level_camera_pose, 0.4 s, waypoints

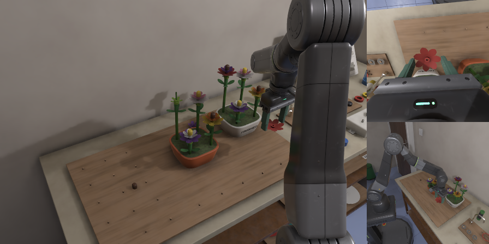R 298 629 824, 1 100 0, -85 1 -53, 68. Base. Camera 794, 0 60 80, 100 0 0
R574657456501600500415501447068 B500500500

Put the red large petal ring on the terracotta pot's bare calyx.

R544636458500600500414500450066
